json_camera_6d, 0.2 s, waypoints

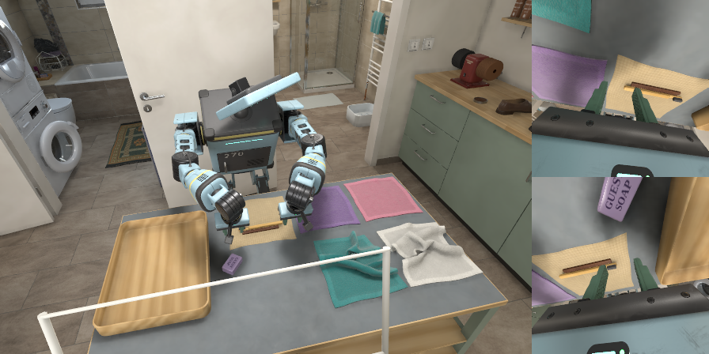R -117 194 1110, -4 53 85, -98 14 -14, 47. L 98 162 1141, -3 52 85, -98 15 -13, 44. Base. Camera 910, -4 -80 -60
{"right": {"position": [-0.117, 0.194, 1.110], "rotation": [0.194, 0.836, -0.514, -0.980, 0.143, -0.138], "gripper": 0.047}, "left": {"position": [0.098, 0.162, 1.141], "rotation": [0.192, 0.841, -0.506, -0.981, 0.148, -0.125], "gripper": 0.044}, "base": [0.000, 0.000, 0.000]}

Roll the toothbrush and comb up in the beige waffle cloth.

{"right": {"position": [-0.118, 0.197, 1.108], "rotation": [0.194, 0.837, -0.511, -0.980, 0.144, -0.136], "gripper": 0.047}, "left": {"position": [0.096, 0.164, 1.140], "rotation": [0.192, 0.843, -0.503, -0.981, 0.150, -0.124], "gripper": 0.044}, "base": [-0.001, 0.001, 0.001]}
